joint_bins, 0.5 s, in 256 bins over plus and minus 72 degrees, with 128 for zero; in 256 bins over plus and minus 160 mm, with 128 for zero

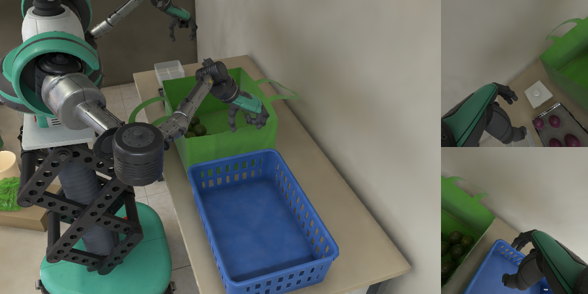R joints 79 68 -80 122 51 -69 60, 487 -221 272, -1 -1 -100, 100 -1 -1, 58, tips 15 10 125, 24 83 125, 6 83 126, -10 41 66, -21 39 60. L joints 5 40 19 120 44 -89 5, 446 389 268, -1 0 -100, -100 1 1, 57, tips 15 -11 124, 24 -82 126, 6 -83 125, -10 -41 66, -21 -40 59. Torso joints 288. Base. Camera 146 -1065 990, 22 72 -66, 95 -30 0

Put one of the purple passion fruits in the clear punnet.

128 128 128 128 128 128 128 154 128 128 128 128 128 128 128 128 128 128 128 128 128 128 128 121 124 126 122 125 141 120 151 128 128 128 128 128 128 128 128 128 128 128 128 128 128 128 128 128 128 128
